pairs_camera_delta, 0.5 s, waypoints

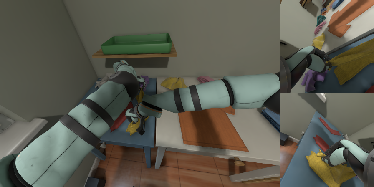R -35 143 472, 7 73 68, -83 -34 44, 0, tips 14 36 102, 17 50 105, 4 48 105. L 4 -32 653, 8 73 68, -96 25 -16, 0, tips 12 -38 102, 19 -49 105, 2 -48 105. Base. Head 17 29. Camera 1259, -8 -73 -68

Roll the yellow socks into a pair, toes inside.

R: position x=+9 y=+18 z=+17 rotation rx=-0.2 ry=+0.1 rz=-0.2 grip=-1 thumb thumb_x=+2 thumb_y=+24 thumb_z=-13 index index_x=+0 index_y=-21 index_z=-9 middle middle_x=+0 middle_y=-8 middle_z=-4 | L: position x=+9 y=+18 z=+16 rotation rx=+0.0 ry=+0.1 rz=-0.1 thumb thumb_x=+5 thumb_y=-24 thumb_z=-14 index index_x=-2 index_y=+19 index_z=-9 middle middle_x=+1 middle_y=+10 middle_z=-5 | base forward=+0 left=+0 turn_left=+0.0
